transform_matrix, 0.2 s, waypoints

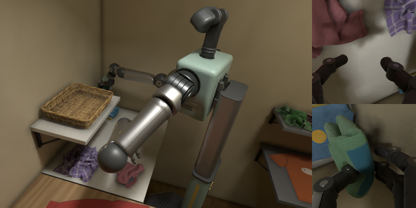R 806 -139 1014, 44 -3 -90, 88 21 43, 4, tips 0 -10 145, 23 24 147, 0 12 148, -23 24 147. L 333 222 954, 35 -11 -93, 94 7 34, 51, tips 0 35 145, 23 -102 129, 0 -33 147, -23 -102 129. Base. Camera -187 926 1833, 38 -76 -53, -85 -51 13
right matrix: -0.173 0.880 0.443 0.806 0.978 0.206 -0.027 -0.139 -0.116 0.428 -0.896 1.014; gripper: 0.004; thumb: 0.000 -0.010 0.145; index: 0.023 0.024 0.147; middle: 0.000 0.012 0.148; ring: -0.023 0.024 0.147
left matrix: -0.024 0.936 0.350 0.333 0.991 0.068 -0.112 0.222 -0.128 0.345 -0.930 0.954; gripper: 0.051; thumb: 0.000 0.035 0.145; index: 0.023 -0.102 0.129; middle: 0.000 -0.033 0.147; ring: -0.023 -0.102 0.129
base: 0.000 0.000 0.000

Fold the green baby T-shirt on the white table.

right matrix: -0.173 0.880 0.443 0.807 0.978 0.206 -0.027 -0.139 -0.115 0.428 -0.896 1.013; gripper: 0.000; thumb: 0.000 -0.006 0.144; middle: 0.000 0.004 0.145
left matrix: -0.024 0.936 0.351 0.335 0.991 0.068 -0.112 0.222 -0.128 0.345 -0.930 0.954; middle: 0.000 -0.034 0.146
base: -0.007 0.000 0.000
